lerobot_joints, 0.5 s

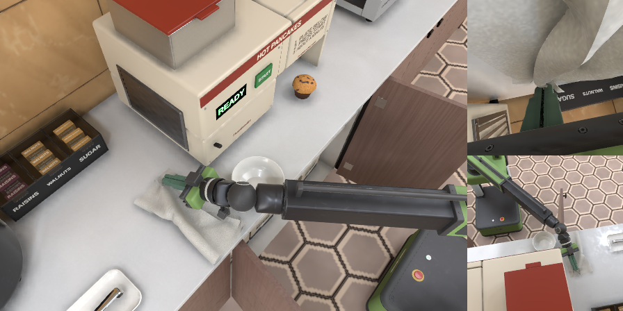R joints -37 361 -40 -34 46, 977 586 33, 88 21 -43, -23 97 0, 1. Torso joints 473. Camera 503 858 953, 36 -42 -84, -75 -66 1
{"j1.pos": -37.1, "j2.pos": 361.0, "j3.pos": -40.2, "j4.pos": -34.2, "j5.pos": 45.7, "grip.pos": 1, "t1.pos": 473.2}

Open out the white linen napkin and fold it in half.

{"j1.pos": -36.8, "j2.pos": 367.9, "j3.pos": -38.1, "j4.pos": -36.7, "j5.pos": 44.2, "grip.pos": 0, "t1.pos": 473.2}
